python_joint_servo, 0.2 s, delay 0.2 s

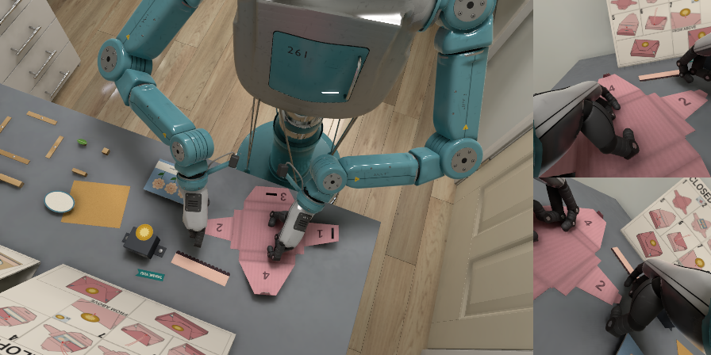R joints 35 41 -49 114 21 -72 48, 479 -186 830, 0 0 -100, 99 13 0, 29, tips 16 16 107, 16 77 107, 6 44 74. L joints 46 23 -75 103 7 -61 99, 473 -26 819, 7 -50 -86, -99 -12 -1, 28, tips 17 -16 107, 16 -76 108, 6 -44 74. Torso joints 310. Base. Camera 718 -29 1733, -40 -3 -92, -19 98 5
right.servo_j([0.608, 0.722, -0.862, 1.991, 0.366, -1.262, 0.836])
right.gripper.move(0.029)
right.move_thumb(0.016, 0.016, 0.107)
right.move_index(0.016, 0.077, 0.107)
right.move_middle(0.006, 0.044, 0.074)
left.servo_j([0.807, 0.396, -1.306, 1.792, 0.116, -1.070, 1.728])
left.gripper.move(0.028)
left.move_thumb(0.017, -0.016, 0.107)
left.move_index(0.016, -0.076, 0.108)
left.move_middle(0.006, -0.044, 0.074)
torso.move(0.310)
base.move(0.000, 0.000, 0.000)

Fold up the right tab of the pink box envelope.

right.servo_j([0.638, 0.776, -0.875, 1.964, 0.506, -1.134, 0.665])
right.gripper.move(0.022)
right.move_thumb(0.017, 0.021, 0.106)
right.move_index(0.017, 0.072, 0.107)
left.servo_j([0.795, 0.385, -1.314, 1.765, 0.104, -1.058, 1.732])
left.gripper.move(0.030)
left.move_thumb(0.016, -0.014, 0.106)
left.move_index(0.015, -0.077, 0.108)
left.move_middle(0.006, -0.043, 0.074)
